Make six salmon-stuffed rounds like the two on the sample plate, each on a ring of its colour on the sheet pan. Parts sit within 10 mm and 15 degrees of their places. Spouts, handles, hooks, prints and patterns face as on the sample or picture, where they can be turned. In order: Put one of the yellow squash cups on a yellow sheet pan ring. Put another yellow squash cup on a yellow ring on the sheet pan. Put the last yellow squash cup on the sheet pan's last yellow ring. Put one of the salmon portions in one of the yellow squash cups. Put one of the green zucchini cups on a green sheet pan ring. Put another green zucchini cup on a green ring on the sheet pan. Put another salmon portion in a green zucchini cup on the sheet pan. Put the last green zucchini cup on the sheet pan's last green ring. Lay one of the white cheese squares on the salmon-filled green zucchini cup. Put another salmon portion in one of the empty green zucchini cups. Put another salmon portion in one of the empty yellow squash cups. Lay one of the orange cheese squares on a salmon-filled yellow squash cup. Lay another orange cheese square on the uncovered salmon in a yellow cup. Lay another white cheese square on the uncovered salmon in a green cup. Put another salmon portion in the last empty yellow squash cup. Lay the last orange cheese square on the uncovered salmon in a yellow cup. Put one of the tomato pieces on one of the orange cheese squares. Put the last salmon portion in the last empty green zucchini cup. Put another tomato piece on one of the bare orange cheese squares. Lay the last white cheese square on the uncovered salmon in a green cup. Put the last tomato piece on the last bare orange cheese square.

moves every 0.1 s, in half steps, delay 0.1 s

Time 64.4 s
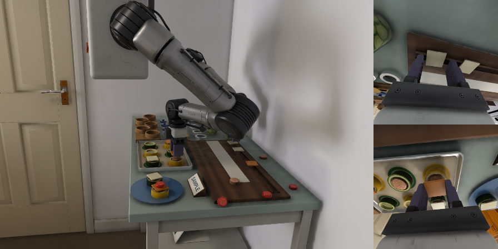C517 R493614514500600500527500404040e537555446 L560617569500600499524499403048e507530617

R500520500 L500520500500500500497
R500512500 L500512500
R500506502 L500506500
hold
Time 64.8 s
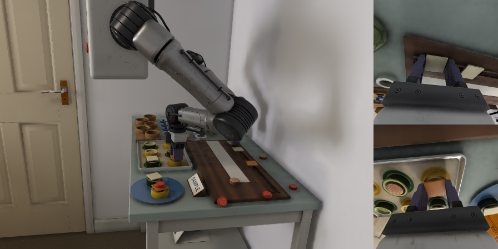C517 R493618514500600500527500404040e536557446 L560621569500600499524500403045e507533615

R500500500
R500500500498500500511 L500500500500500498497
hold
R500500500 L500500500500500500497
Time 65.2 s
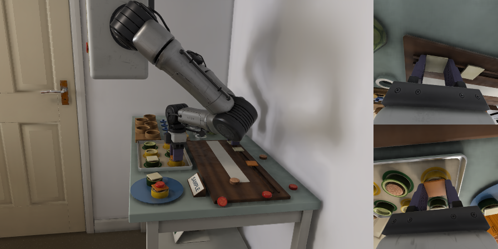C517 R493618514500600499527499404040e535557446 L560621569501600500524500403042e506533615

hold
hold
L500500500500500500496
R500498500 L500498500500500500509
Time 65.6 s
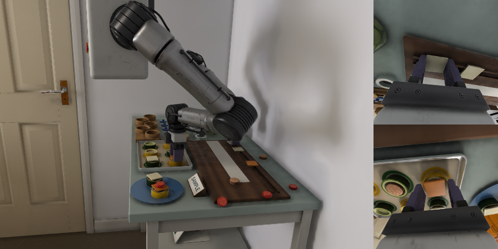C517 R493618514500600499527499404051e535557446 L560621569500600500524500403041e506533615

R500486500 L500486500
R502474498 L498470498
R515466490500502500500 L483456492
R531464477500502500497 L463454484
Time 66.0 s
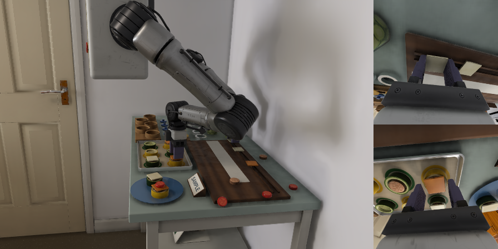C517 R494615514500600499527499404051e536556446 L560617569500600500524500403041e507531616

R548470461500504500500 L435464471
R564480448500504500500 L416476461500498500500e487484525
R573490441500506500500 L402488454
R575496439500506500497 L400494453500498502500
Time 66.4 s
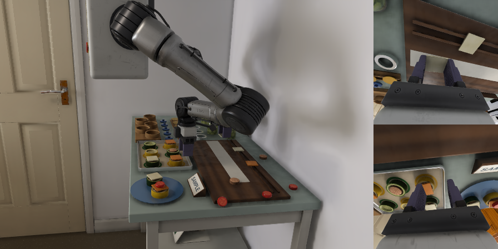C517 R504609506500600499524500403048e540549436 L546610562501600500524500403042e504527622

R575500441500506500500 L398500455
R575500441500504500500 L398502455
R577500440500504500500 L398502455500498500500
R577500440500506500500 L400500453
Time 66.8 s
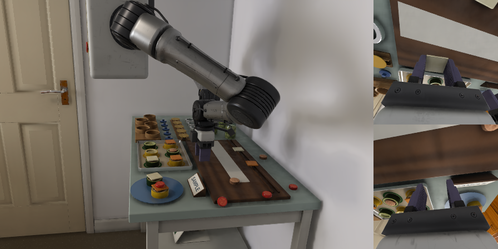C517 R520609494500600500521500402045e541539421 L525609553500600500525500403042e501529624

R575500439500506500500 L400500453
R575502441500504498500 L400500453
R572506443498504498500 L402502456500498502500
R568508447498506500500 L408506458
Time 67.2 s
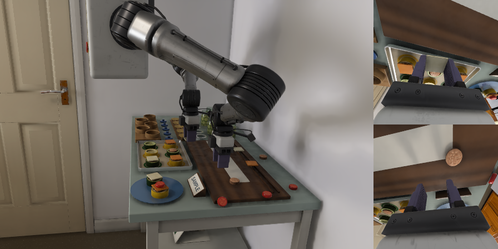C517 R535610482500600500518500402045e538531408 L505609543501600500526500403042e500536622

R555514457 L425508466
R537518470500502500500 L444508474
R518514486 L469506487
hold
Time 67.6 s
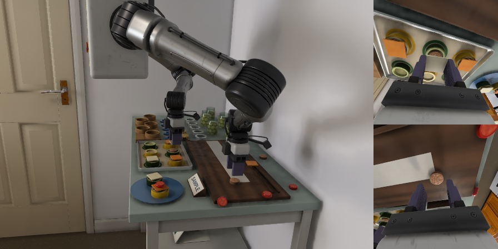C517 R545612474500600499515499401045e536528403 L490611537500600500527500404042e498544616

hold
hold
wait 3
R498500502
hold
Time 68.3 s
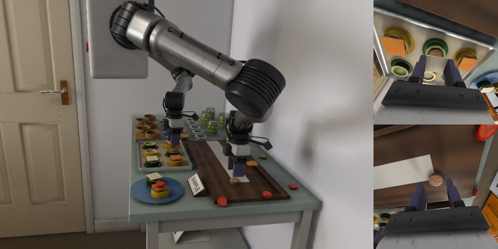C517 R546613473500600499515499401045e536528402 L490611537500600500527500404042e498545616

hold
hold
R500516498500500500497 L498516500
R502530498500500500496 L498530500
R500534498 L496534500
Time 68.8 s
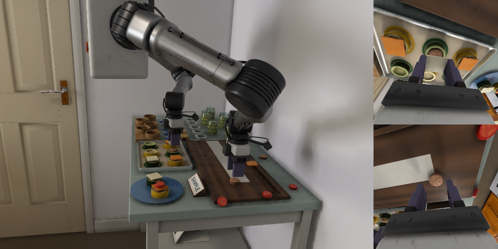C517 R546614474500600499515499401045e536528403 L490612537500600500527500404042e498546616

R500526500 L498526500
R500520500502502500497 L500518500
R500514500 L502514500
hold
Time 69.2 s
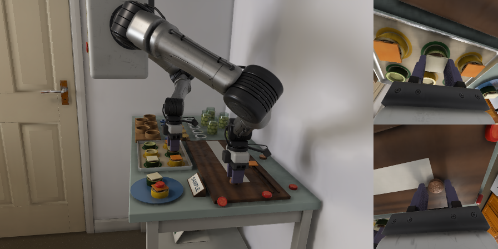C517 R545620473500600500515500401038e536531404 L490618537500600500527500404042e496548615

L500502500
R502500500500500500497 L500500500500498500510
R500500500500500500496
hold
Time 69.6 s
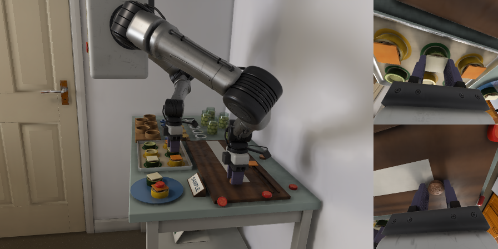C517 R546620473500600500514500401035e536532404 L490619537500600500527500404042e496549615

R500500500500500500497
hold
hold
R500498500 L500498500
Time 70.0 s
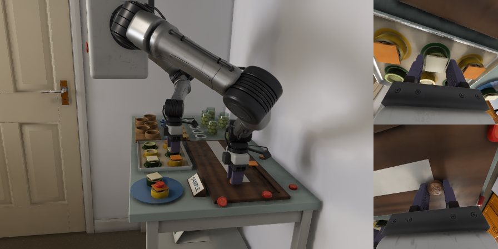C517 R546620473499600500514500401032e536532404 L490619537500600500528500404052e496549615

R500484500 L500488500
R496470500 L502474500
R482456502 L518464502500504498500
R461452506 L538462504
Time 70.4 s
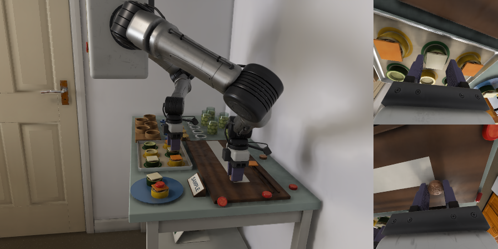C517 R545616473500600500514500401032e536530403 L490615537500600500527500404052e497548615

R434462517e502492498 L562470506500506500500
R411476527e503510510 L580480504500508502500
R397490539 L593490500500508500500
R396498547 L595496492500508500500
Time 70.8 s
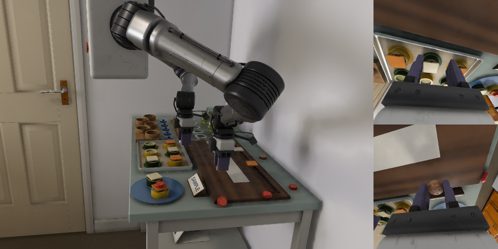C517 R530609477500600500514500401032e536529402 L503610538500600500523500403052e501540616

R400500556 L594498486500508500500
R405500560 L594498482500508500500
R409500567 L593500476500508500500
R410500569 L593500472500506500500
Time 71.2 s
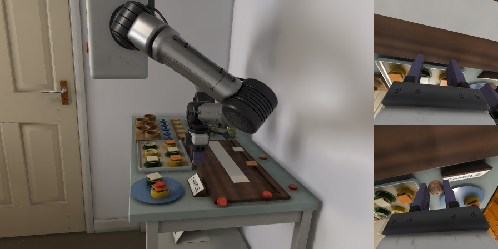C517 R510609489500600500514500401032e537539413 L523609535500600500517500401052e508535611

R414500573 L590500465500506498500
R416500576 L588500463500508498500
R417500580 L587500459500508500500
R421500580 L585500457500508500500
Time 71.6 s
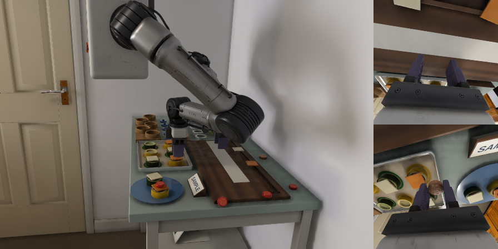C517 R492609504500600500514500401032e536553432 L541610528500600500512500401052e514533600

R423502582 L583500452500508498500
R425502583 L582502450500508498500
R427504583 L576506450500508500500
R433506579 L570510451498506500500
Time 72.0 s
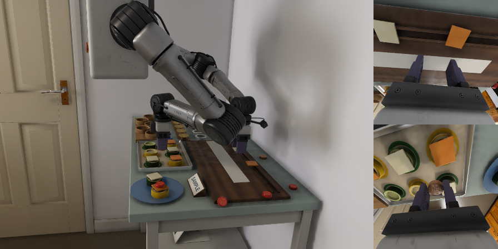C517 R477610521500600500514500401032e529564454 L559610518500600500506500400052e519533585

R447512563 L557514460498506498500
R463514546e476508558 L539518472500504498500
R481510524e490498535 L520514484
hold
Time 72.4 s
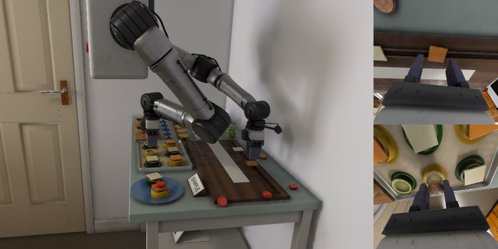C517 R467612533500600500514500401032e522568471 L569613511500600500503500400052e520535569

R500500500500500500500
hold
R500502500 L500504502500500500497
R500516498 L502516500500500500496
R500528498 L500528500
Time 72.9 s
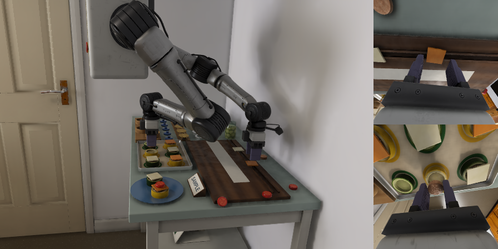C517 R466612533500600500514500401032e522568473 L569613510500600500503500400052e520535567

R500532498 L498532498500502500500
R498528500 L498528500
R500520500 L500520500500500500497
R500512500 L500514500
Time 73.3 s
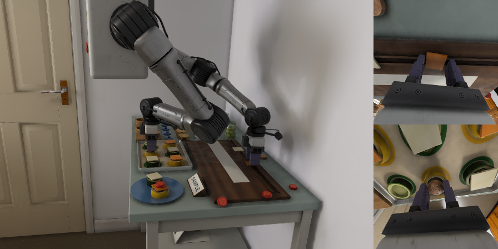C517 R466618533500600500514500401032e520569472 L569619510500600500502500400048e518538564

R502506500
hold
hold
R500500500500500498511 L500500500500500500497
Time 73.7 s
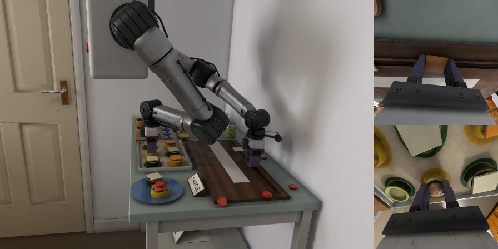C517 R466620533500600500514500401032e520569471 L569621510500600500503500400045e518539563

L500500500500500500496
hold
hold
hold
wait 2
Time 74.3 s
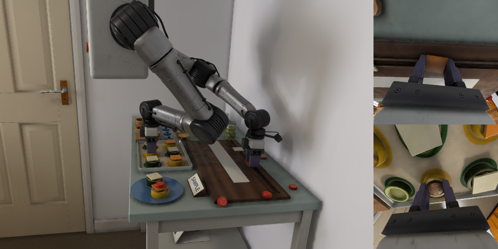C517 R466620533501600500514500401032e520569472 L569621510500600500502500400041e518539563

hold
hold
hold
R500498500 L500498500
R500486500 L500488500
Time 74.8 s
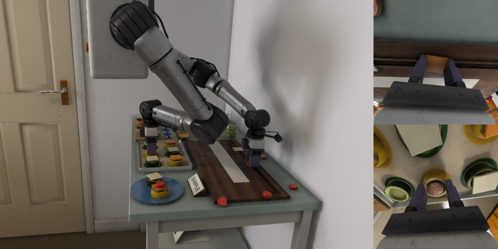C517 R466620533501600500514500401043e520569472 L569621510500600500502500400041e518539563

R502474498500500502500 L500476502
R509464487504508504500 L491464505
R517460472505518509497 L477458512500498500500
R530466449509528511500 L454462519500494500500
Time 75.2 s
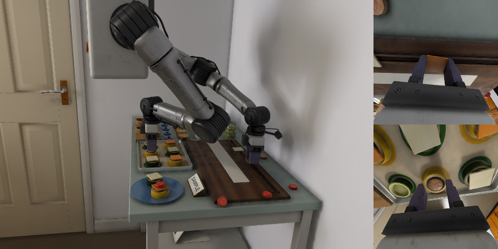C517 R467615532499600501513501401043e522568471 L569616511500600500502500400041e519537567

R541476436511532513500e520494387 L435472527500494500500
R548486425511534513500 L422484532500494500500
R548494423510534515497 L418490532500494500500
R550498423510534515500 L416496531500494502500
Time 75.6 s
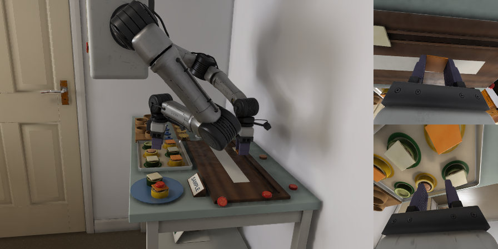C517 R475609520491599509491508401040e526567450 L557610515501600500506500400041e520533582

R550500423510536515500 L414500529500494502500
R553500421511536513500 L415502527500494502500
R552500423511534513500 L415502525500494502500
R552500423511534513500 L415502525500494500500
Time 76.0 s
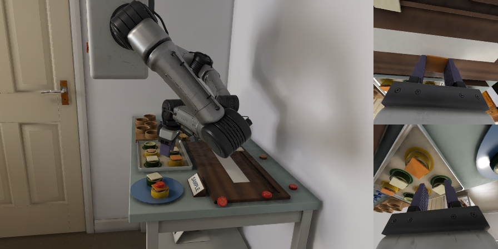C517 R485609504484597519465513407037e526559421 L540609522501600500510500401041e516533594

R552500425510534515500 L415500525500494500500
R552500423510534515500 L413500523500494502500
R556500425510534515500 L413500521502494502500
R556498423511536513500 L414502519502494500500
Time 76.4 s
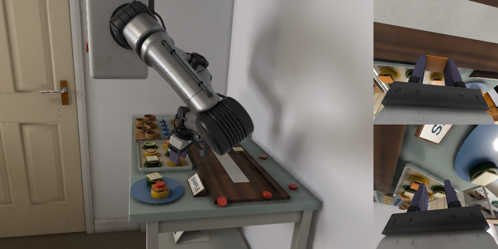C517 R496609489480593531443515419037e520546396 L522609527501600499515499401041e512535603

R556498425511536513500 L412502517500494500500
R554500425510534515500 L414500517500494500500
R556500425510534515500 L412500515500494502500
R558498426511534513500 L414500511
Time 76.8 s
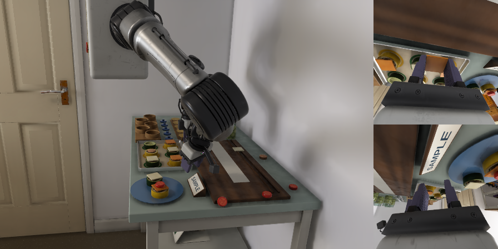C517 R507609473480588543423513437037e512531381 L504609530501600500519500402041e507539608

R558498424511536513500 L411502509500496500500
R558500426513536513500 L411502509500494500500
R558500426512534515500 L411502509500494500500
R555508431510534515500 L415502505500494500500
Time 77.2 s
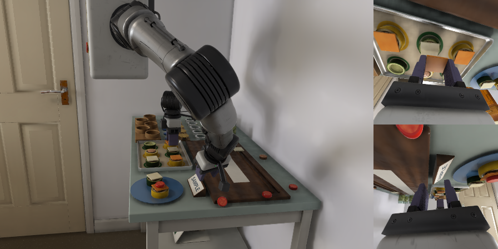C517 R520608458484583554409509460037e505520372 L486610532501600499523499403041e502545611

R551516437509532513500 L421504502500494500500
R535528457509526511500 L434506501
R520534478507520509500 L452508501502496502500
R509526495 L474506501
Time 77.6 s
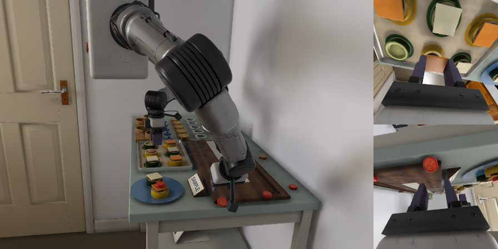C517 R530611445489577563402502481037e501517370 L470610533501600499526499404041e496553610

R502510498
hold
hold
R498516498500500502500 L500514500
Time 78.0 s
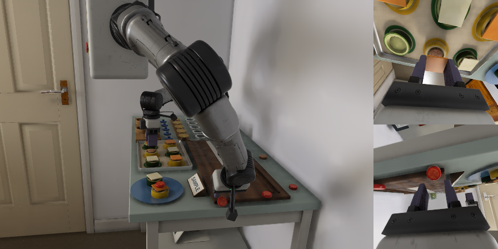C517 R531614444491576564401500485037e502519371 L467611533500600500528500404041e494555609

R500530496500500504497 L500528500
R498534496e513518511 L498534500
R500528498 L500528500
R502520498 L500520498498502500500
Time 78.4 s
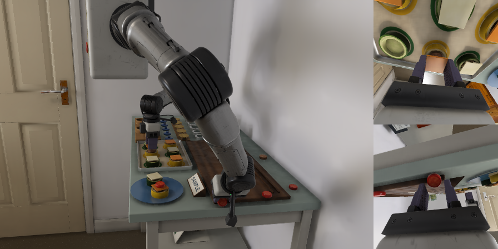C517 R531619444489576564401498485037e503522372 L467616533500600500527500404041e493557609

R500516500 L500514500
hold
hold
hold
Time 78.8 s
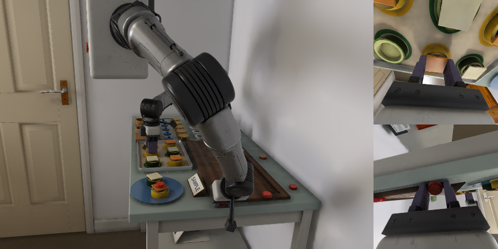C517 R531622444489576564401499485034e504524373 L467619533500600500527500404041e492557609

R500500498500498500497 L500500498500500500510
R500500500500498500496
hold
hold
R500500500500500500497
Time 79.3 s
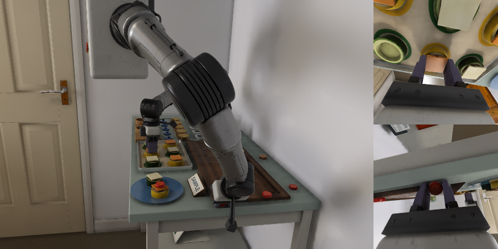C517 R531622444489576564401499484030e504524373 L467619533500600500527500404045e492557609

hold
hold
hold
R500492500 L500492500
R500480500 L500478500
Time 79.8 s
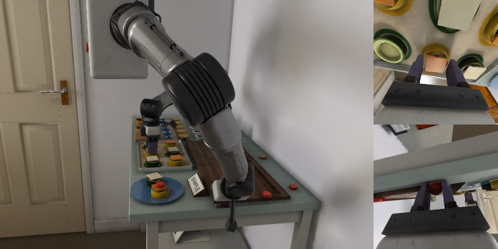C517 R531622444489576564401499484028e504524373 L467619533500600499527500404051e492557609

R498462504498498500500 L514466501500500498500
R491450513494492495500 L536462502
R479446532491486493500 L564466503500502498497
R462454552487482491500 L588478503502502498500
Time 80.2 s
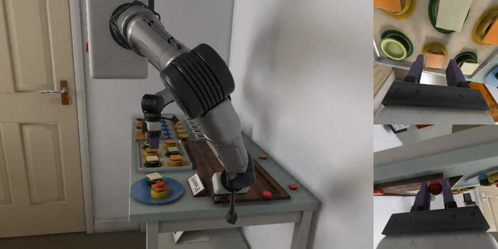C517 R530616445488577562402499482028e503519371 L469613533501600499527499404051e495554610

R448468571485480490500 L604488505502502496500
R441484580485480490500 L610494504500504496497
R439494584485480490500 L612498506500504496500
R439500584485480488500 L612500506500504496500
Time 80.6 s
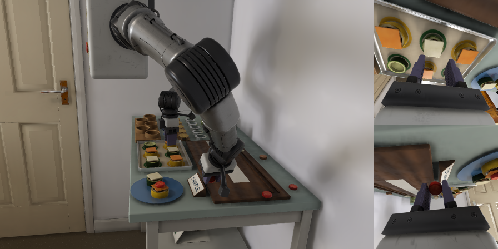C517 R520609457486584553405503469028e506519373 L489610534503600500525500403045e502544612

R441500582485478488500 L612500504
R443502583485478488500 L610498504500502496500
R443502584483480490500 L612498504500504496500
R441502584483480490500e542584583 L610500504500504496500
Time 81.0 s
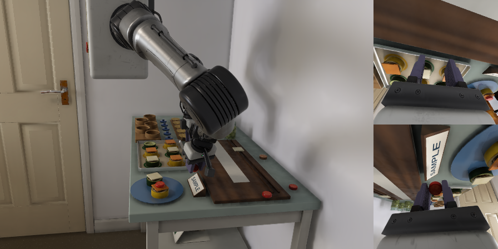C517 R508609474485590541411507454028e512532381 L512610535505600501523500403045e507536611

R441500582485478488500e540582595 L610500504500502496500
R441500582485478488500e537582606 L610500504500502496500
R441502582485480490500 L610498504500504496500
R441502584485480490500 L610500506501504494500
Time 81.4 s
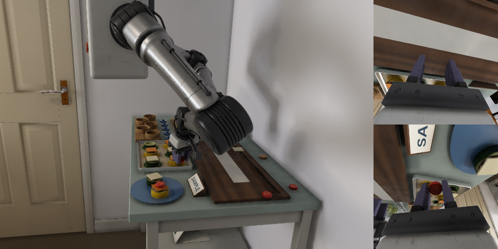C517 R496609491488595529420507441028e520549400 L535610535507600501520500402045e512531607

R441500582483478488500 L610498504501504494500
R439500582483478488500 L610500504
R441500584483478490500 L610500504500502496500
R441502582485480490500 L610502504500504496500
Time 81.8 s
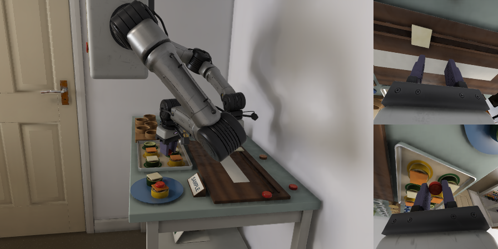C517 R484609509492598516430506429028e523564428 L558609536510600501518500402045e516529600

R443500581485480490500e489528648 L608508503500504496500
R443500579485480490500e502502655 L602518503500504496500
R452498571487482491500e513478648 L584528503503502494500
R462498556491486493500e511470622 L558536502
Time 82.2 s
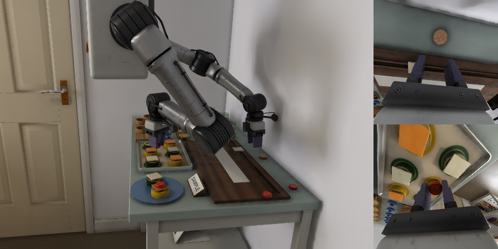C517 R472609525498600504441502419028e522570458 L580611537512599501515499401045e520531587

R474500534492490495500e506476579 L530532499
R488500515e502488536 L510520497500502498500
hold
hold
